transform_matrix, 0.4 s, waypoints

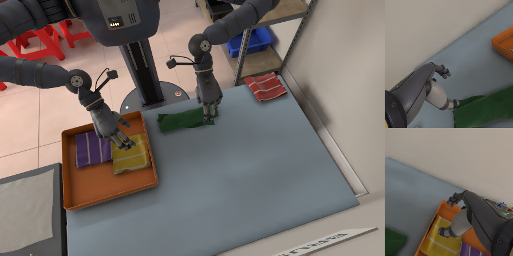R 524 -87 171, 13 35 -93, 99 0 14, 68, tips 15 5 125, 23 88 126, 6 88 125, -10 40 66, -21 39 59. L 498 189 153, 5 -7 -100, -100 -5 -5, 68, tips 15 -5 124, 24 -88 125, 6 -88 125, -10 -40 66, -21 -39 60. Base. Camera 900 44 847, -44 11 -89, 30 95 -3
right matrix: -0.044 0.991 0.129 0.524 0.938 -0.003 0.347 -0.087 0.344 0.136 -0.929 0.171; gripper: 0.068; thumb: 0.015 0.005 0.125; index: 0.023 0.088 0.126; middle: 0.006 0.088 0.125; ring: -0.010 0.040 0.066; little: -0.021 0.039 0.059
left matrix: 0.042 -0.998 0.051 0.498 -0.996 -0.046 -0.073 0.189 0.075 -0.048 -0.996 0.153; gripper: 0.068; thumb: 0.015 -0.005 0.124; index: 0.024 -0.088 0.125; middle: 0.006 -0.088 0.125; ring: -0.010 -0.040 0.066; little: -0.021 -0.039 0.060
base: 0.000 0.000 0.000

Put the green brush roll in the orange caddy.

right matrix: 0.006 1.000 0.010 0.452 0.998 -0.006 0.067 0.015 0.067 0.010 -0.998 0.109; thumb: 0.015 0.005 0.124; ring: -0.010 0.041 0.066
left matrix: 0.069 -0.998 0.004 0.441 -0.997 -0.070 -0.037 0.263 0.037 -0.001 -0.999 0.102; gripper: 0.067; thumb: 0.015 -0.006 0.124; ring: -0.010 -0.040 0.065
